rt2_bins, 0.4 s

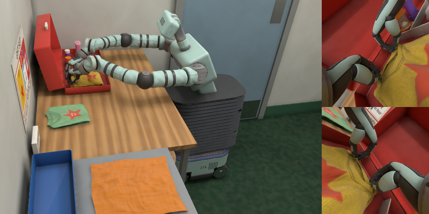R 830 -52 816, 23 10 -97, 88 40 25, 0, tips 13 38 102, 18 44 104, 4 46 104. L 831 42 814, 22 -10 -97, -88 40 -25, 0, tips 14 -37 103, 18 -48 105, 4 -45 104. Base. Camera 836 1610 1671, -27 -79 -55, -96 28 7

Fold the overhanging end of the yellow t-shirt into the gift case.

0 130 128 128 128 126 128 217 127 119 131 128 135 130 128 133 129 131 128 128 128 125 129 213 127 139 131 128 120 130 128 124 129 128 128 128
